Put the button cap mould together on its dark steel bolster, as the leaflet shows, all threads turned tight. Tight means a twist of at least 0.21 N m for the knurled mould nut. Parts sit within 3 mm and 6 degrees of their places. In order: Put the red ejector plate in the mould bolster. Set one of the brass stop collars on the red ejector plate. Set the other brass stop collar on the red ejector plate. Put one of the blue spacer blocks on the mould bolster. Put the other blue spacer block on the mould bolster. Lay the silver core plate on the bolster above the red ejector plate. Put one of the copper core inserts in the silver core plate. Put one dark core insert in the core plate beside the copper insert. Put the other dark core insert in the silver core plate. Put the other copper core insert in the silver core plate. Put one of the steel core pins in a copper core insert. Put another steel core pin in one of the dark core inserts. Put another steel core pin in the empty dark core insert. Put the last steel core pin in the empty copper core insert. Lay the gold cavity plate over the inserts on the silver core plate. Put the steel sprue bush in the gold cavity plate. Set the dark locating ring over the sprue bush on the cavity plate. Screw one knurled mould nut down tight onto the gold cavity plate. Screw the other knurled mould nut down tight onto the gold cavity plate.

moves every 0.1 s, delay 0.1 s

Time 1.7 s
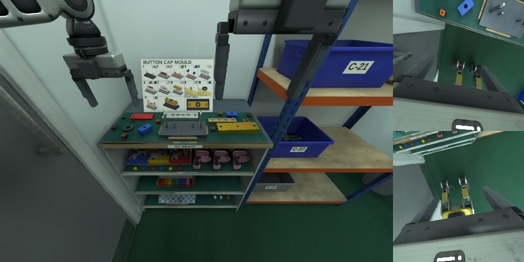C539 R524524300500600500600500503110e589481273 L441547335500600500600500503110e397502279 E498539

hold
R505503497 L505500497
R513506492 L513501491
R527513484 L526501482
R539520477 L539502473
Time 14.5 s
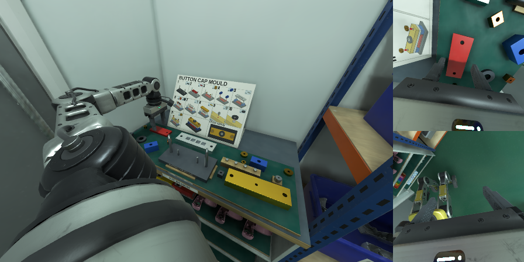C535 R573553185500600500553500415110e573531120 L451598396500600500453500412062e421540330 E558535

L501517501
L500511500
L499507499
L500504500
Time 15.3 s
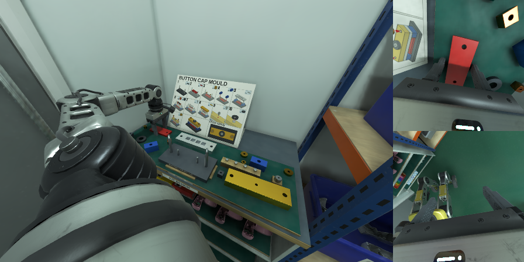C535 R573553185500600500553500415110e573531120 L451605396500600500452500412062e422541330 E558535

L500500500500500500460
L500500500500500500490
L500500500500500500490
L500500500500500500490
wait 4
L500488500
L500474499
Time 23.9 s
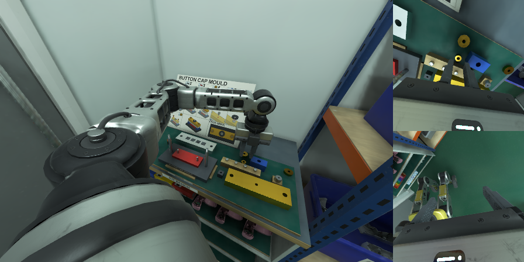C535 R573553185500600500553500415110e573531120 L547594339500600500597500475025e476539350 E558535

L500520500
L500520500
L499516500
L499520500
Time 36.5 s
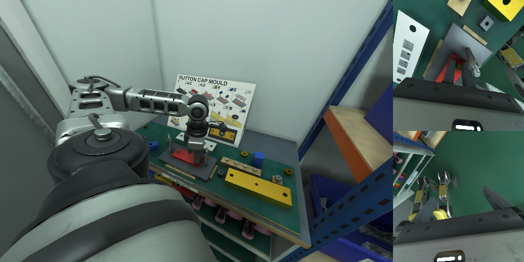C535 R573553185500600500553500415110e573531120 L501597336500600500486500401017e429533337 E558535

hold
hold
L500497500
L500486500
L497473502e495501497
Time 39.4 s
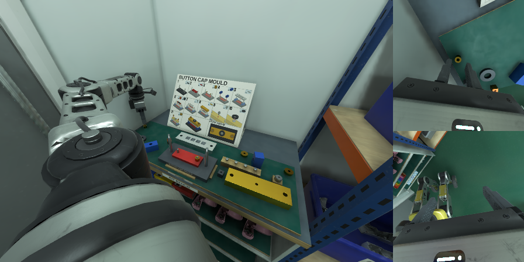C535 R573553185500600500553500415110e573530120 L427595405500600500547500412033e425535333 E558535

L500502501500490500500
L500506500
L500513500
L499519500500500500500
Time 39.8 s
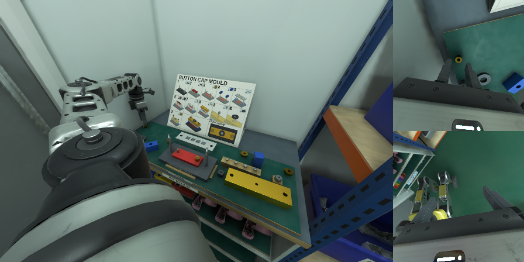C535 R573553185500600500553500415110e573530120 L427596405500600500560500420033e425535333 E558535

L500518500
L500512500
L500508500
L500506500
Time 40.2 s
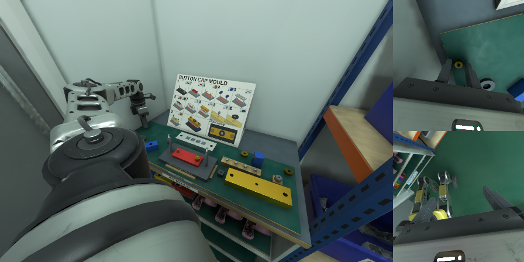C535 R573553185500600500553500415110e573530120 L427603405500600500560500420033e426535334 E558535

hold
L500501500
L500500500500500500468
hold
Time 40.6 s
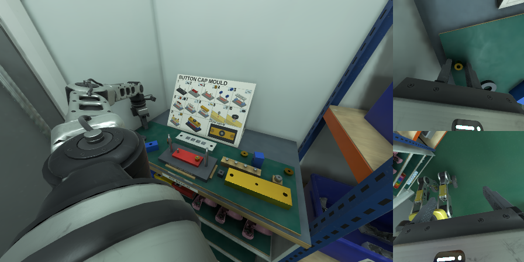C535 R573553185500600500553500415110e573530120 L427604405500600500560500420033e426535335 E558535

L500500500
hold
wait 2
L500487500
L501471499
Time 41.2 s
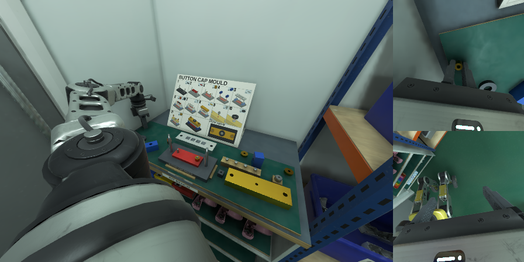C535 R573553185500600500553500415110e573530120 L427604405500600500560500420017e426535335 E558535

L503453496500502500500
L508442491500505500500
L519444479500512500500e484499487
L531454467499519500500e481503482
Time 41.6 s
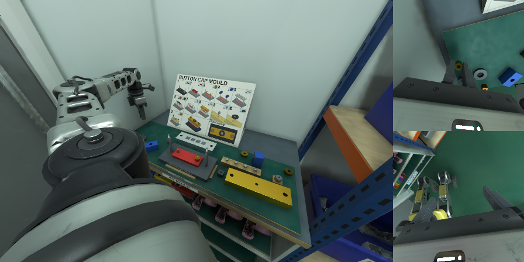C535 R573553185500600500553500415110e573530120 L429586404500600500557500418017e423534331 E558535

L540472457499524500500
L546488451499527500500
L549497448499529499500e484496479
L549500447499529499500e489494485
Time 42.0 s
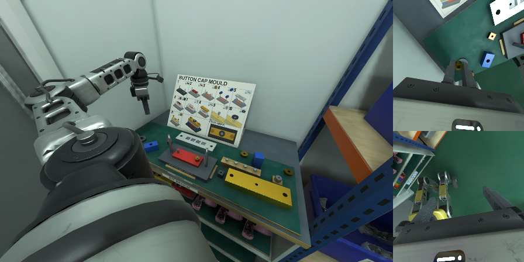C535 R573553185500600500553500415110e573531120 L444573387499600501528501404017e414535323 E558535

L549501447499529499500e493498490
L549502447498530500500e498502498
L549501447498530500500e503503505
L547502450499528499500
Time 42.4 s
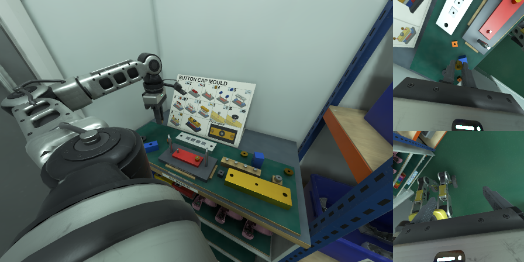C535 R573553185500600500553500415110e573531120 L464573365499600501485501401017e411534319 E558535

L536507461499521499500
L524514474499514500500
L512529486498508500500
L505539495
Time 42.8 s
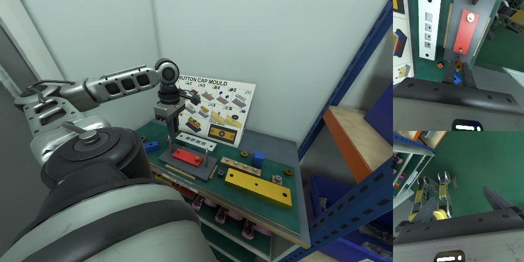C535 R573553185500600500553500415110e573531120 L479576348499600501455501411017e414534322 E558535

L501535499
L500523500
L500511500e498503499
hold
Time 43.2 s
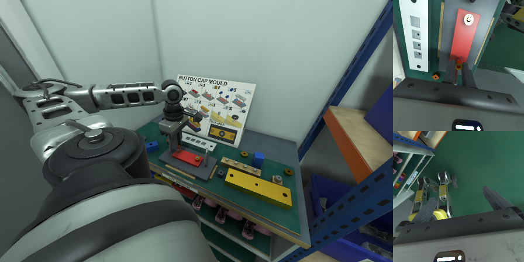C535 R573553185500600500553500415110e573531120 L481589347500600500453499412017e413532322 E558535

hold
hold
L500501500
L500503500
L500505500
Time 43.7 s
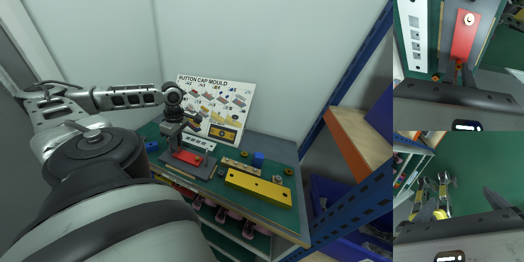C535 R573553185500600500553500415110e573531120 L481590347500600500453500412017e413533322 E558535

L500505500
L500505500
L500506500
L500508500
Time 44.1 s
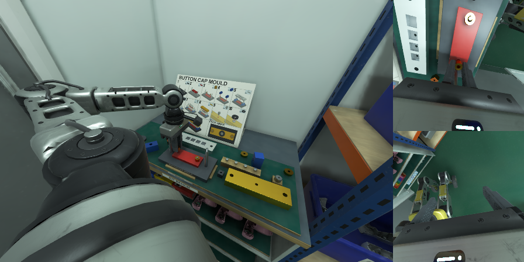C535 R573553185500600500553500415110e573531120 L481592347500600500453499412017e413533322 E558535

L500510500
L500508500
L501505500
L500503500
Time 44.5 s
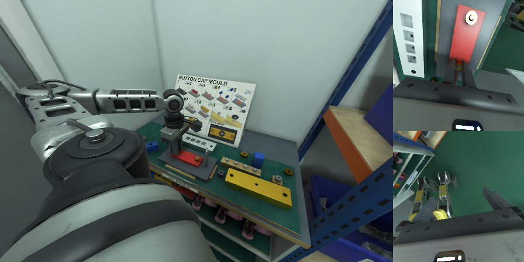C535 R573553185500600500553500415110e573531120 L481596347500600500453500412017e414533322 E558535

hold
hold
L500501500500500500510
hold
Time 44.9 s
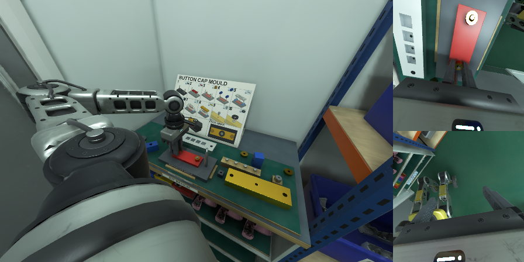C535 R573553185500600500553500415110e573531120 L481597347500600500453500412017e414533322 E558535

hold
hold
L500493500
L501482500500501500500
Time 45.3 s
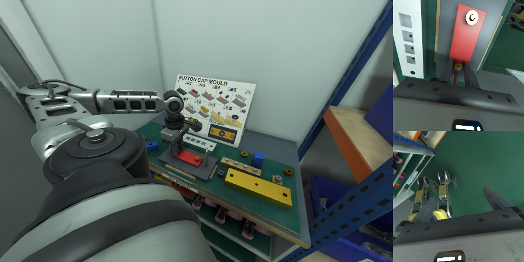C535 R573553185500600500553500415110e573531120 L481597347500600500453500412027e414533322 E558535

L508467499500504500500
L521453497500510500500
L537453495500518500500
L551466493500525500500
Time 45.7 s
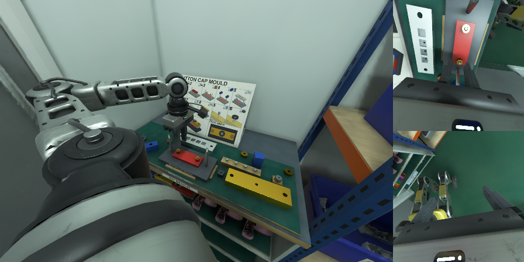C535 R573553185500600500553500415110e573531120 L487581346500600500444500417027e416533325 E558535

L561481491500530500500
L566493490500532500500
L567500490500532500540
Re500500500 L567505490500532500540e567500524
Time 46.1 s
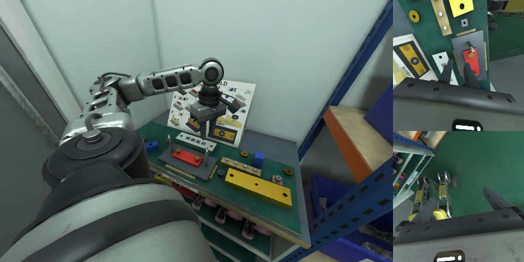C535 R573553185500600500553500415110e573531120 L513574342500600500414500450032e439534342 E558535

L565512491500531500524
L562522492500530499500
L560532492500529499500
L558536492500528499500
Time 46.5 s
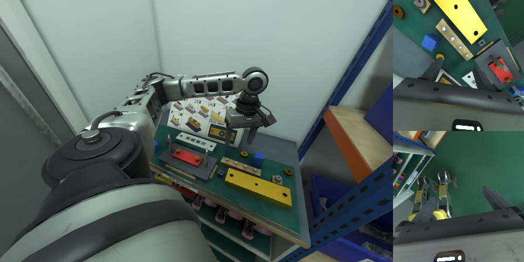C535 R573553185500600500553500415110e573531120 L540580338500600500400500493072e467535350 E558535

L549532493500524499500
L536524496501518499500
L521514498501511499500
L509506500
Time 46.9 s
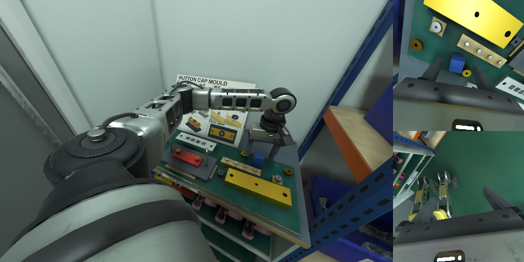C535 R573553185500600500553500415110e573531120 L559592335500600500403500525072e487540349 E558535

hold
hold
hold
L500500500500492500500
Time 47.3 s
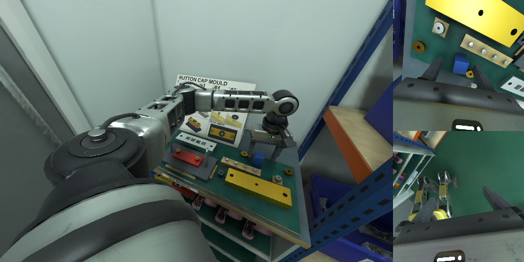C535 R573553185500600500553500415110e573531120 L560593335500600500404500527072e489541348 E558535

L500500500500483500500e501497500
L501500500500472500500
L501500500500461500500
L501501500500455500500
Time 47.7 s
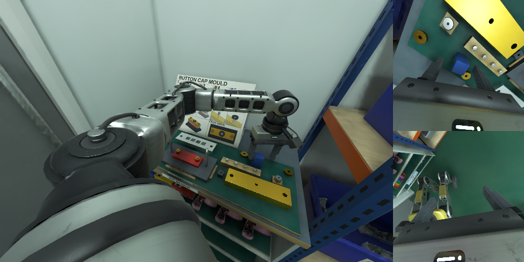C535 R573553185500600500553500415110e573531120 L561593335500600500400500496072e489540348 E558535

L501500500500454500500
L501500500500454500500e500500500
L501500500500454500500
L501500500500454500500
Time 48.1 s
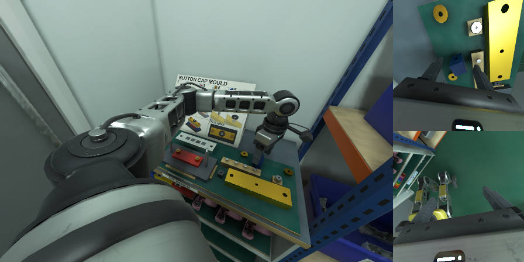C535 R573553185500600500553500415110e573531120 L561593335500600500425500433072e490541348 E558535

L501500500500457500500
L500500500500468500500e501498500
L500501500500479500500
L500504500500490500500
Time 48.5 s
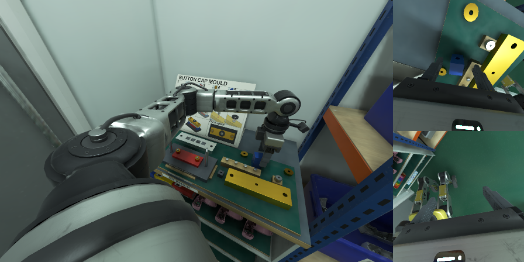C535 R573553185500600500553500415110e573531120 L561593335500600500471500404072e490541348 E558535

L500509500500497500500
L500511500
L500511500
L500509500
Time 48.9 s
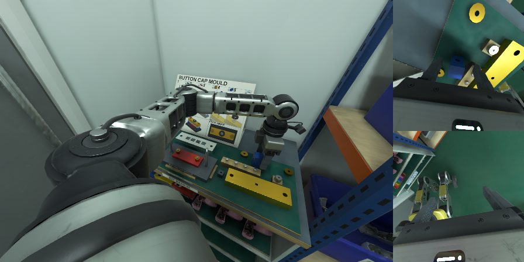C535 R573553185500600500553500415110e573531120 L561596335500600500477500403072e490542348 E558535

L500507500
hold
L500501500500500500460
L500500500500500500460
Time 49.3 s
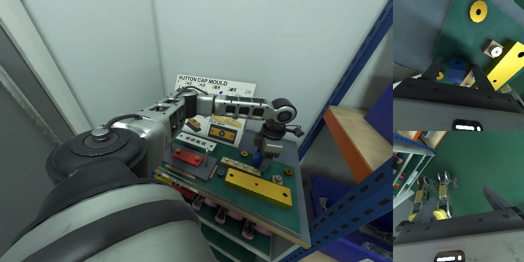C535 R573553185500600500553500415110e573531120 L561599335500600500477500403066e490543348 E558535

L500500500500500500460
L500500500499500500468
hold
hold
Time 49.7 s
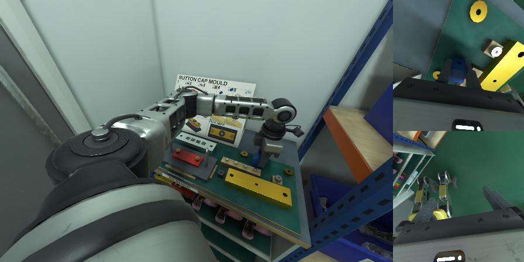C535 R573553185500600500553500415110e573531120 L561599335500600500476500403032e490543348 E558535

L500500500500500500540
hold
hold
hold
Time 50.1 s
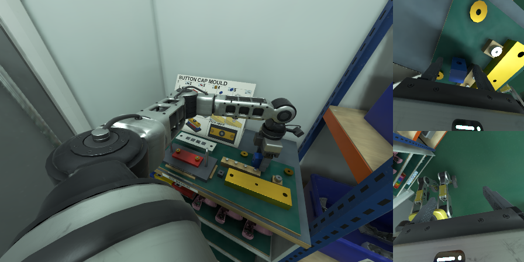C535 R573553185500600500553500415110e573531120 L561599335500600500476500403072e490543348 E558535

L500493500
L500481500
L500478500
L500488500
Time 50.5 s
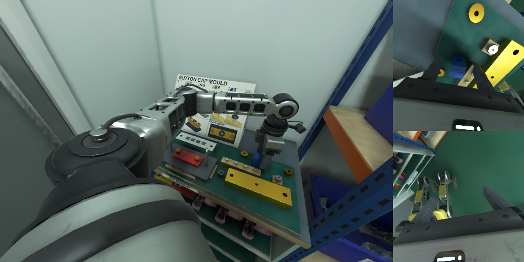C535 R573553185500600500553500415110e573531120 L561594335500600500476500403072e490542348 E558535

hold
hold
L500501500499500494472
L499501500498500487500
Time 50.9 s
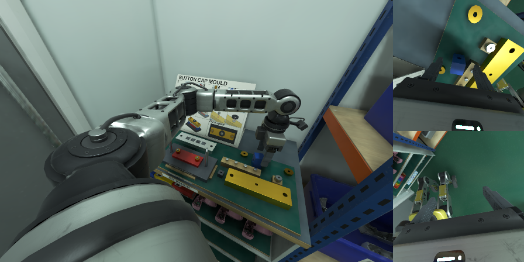C535 R573553185500600500553500415110e573531120 L561592335501600499476500403072e490541348 E558535

L498502501495500480500
L498502501494500474500
L497502501493499472500
L497502500493500472500
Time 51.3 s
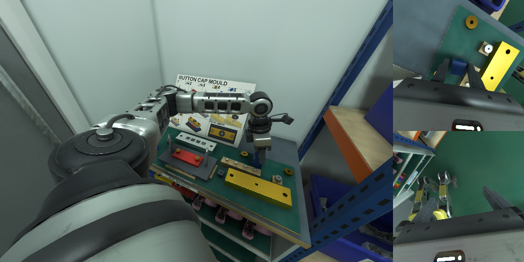C535 R573553185500600500553500415110e573531120 L560593336532594493477500403044e474544350 E558535

L498502500493500471500
L498501500494500472500
L498501500495500477500
L500501501496500483500
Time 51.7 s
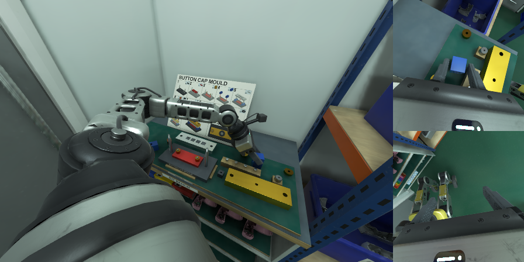C535 R573553185500600500553500415110e573531120 L559594336567573485477500403044e453544347 E558535

L500504501498500491500
L500507501
hold
L501502500500500500460
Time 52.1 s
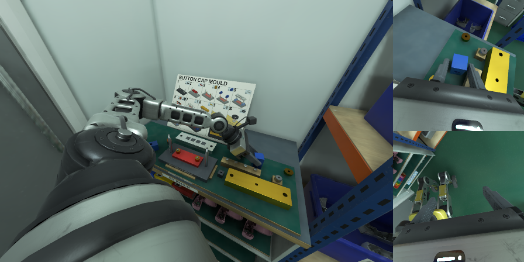C535 R573553185500600500553500415110e573531120 L559596336575564483477500403044e448544346 E558535

L500500500500500500460
L500500500500500500469
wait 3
L500495500
L500489499500500501500
